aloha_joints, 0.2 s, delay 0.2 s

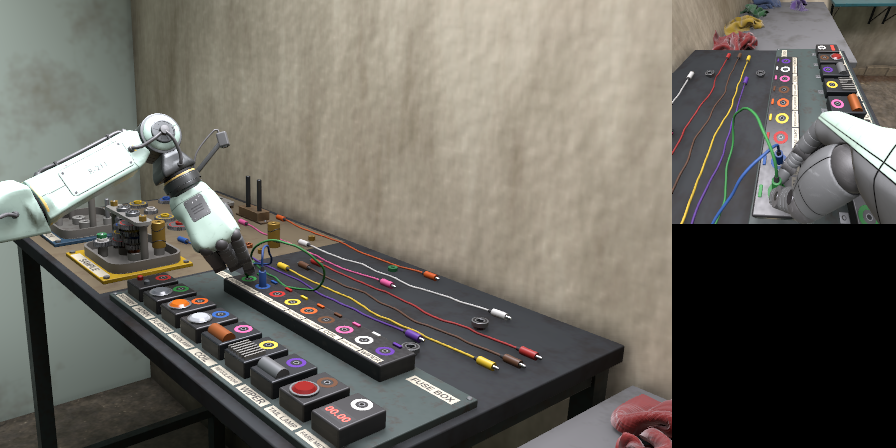R joints 22 -13 124 -30 -94 119, 386 -242 70, 54 -17 -83, -67 -69 -29, 0, tips 19 43 149, 22 69 150, 8 54 76, -13 51 67. Torso joints 753. Base. Camera -654 -830 476, 89 36 -27, 38 -93 2
[0.387, -0.232, 2.159, -0.525, -1.643, 2.085, 0.00, 0.019, 0.043, 0.149, 0.022, 0.069, 0.150, 0.008, 0.054, 0.076, -0.013, 0.051, 0.067, 0.753, 0.000, 0.000, 0.000]

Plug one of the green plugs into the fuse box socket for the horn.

[0.383, -0.226, 2.143, -0.527, -1.639, 2.091, 0.00, 0.019, 0.057, 0.144, 0.024, 0.056, 0.145, 0.008, 0.054, 0.076, -0.013, 0.051, 0.067, 0.753, 0.000, 0.000, 0.000]
